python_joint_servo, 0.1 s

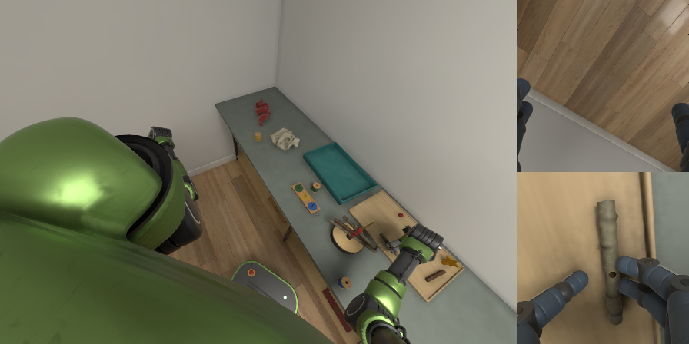R joints 18 12 83 -13 -59 -158, 570 -403 32, -3 2 -100, -80 60 3, 26, tips 0 -22 145, 12 21 147, -12 21 147. L joints 62 32 62 -37 -111 -71, 283 730 93, 0 0 -100, -100 0 0, 126, tips 0 75 145, 12 -74 147, -12 -74 147. Torso joints 681. Base. Camera 94 40 876, 48 30 -83, 53 -85 0
right.servo_j([0.320, 0.213, 1.449, -0.230, -1.033, -2.765])
right.gripper.move(0.026)
right.move_thumb(0.000, -0.022, 0.145)
right.move_index(0.012, 0.021, 0.147)
right.move_middle(-0.012, 0.021, 0.147)
left.servo_j([1.080, 0.565, 1.089, -0.654, -1.946, -1.235])
left.gripper.move(0.126)
left.move_thumb(0.000, 0.075, 0.145)
left.move_index(0.012, -0.074, 0.147)
left.move_middle(-0.012, -0.074, 0.147)
torso.move(0.681)
base.move(0.000, 0.000, 0.000)

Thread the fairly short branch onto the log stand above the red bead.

right.servo_j([0.343, 0.190, 1.506, -0.211, -1.060, -2.799])
right.gripper.move(0.025)
right.move_thumb(0.000, -0.021, 0.145)
right.move_index(0.012, 0.019, 0.146)
right.move_middle(-0.012, 0.019, 0.146)
